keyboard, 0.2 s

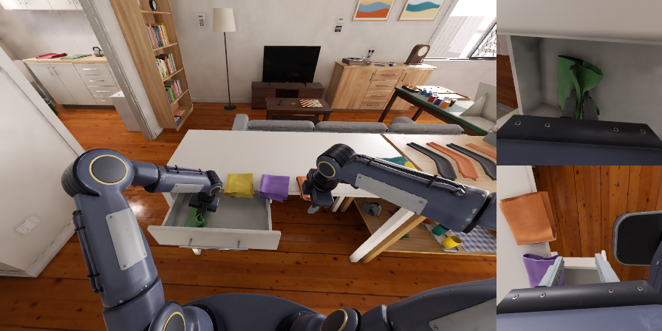R 213 474 347, 2 98 20, -5 20 -98, 56. L -214 651 410, -35 94 1, 94 35 -4, 9. Base. Camera 1428, 0 66 75, 100 0 0

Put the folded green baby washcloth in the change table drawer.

L> d8 f11 j3 x4
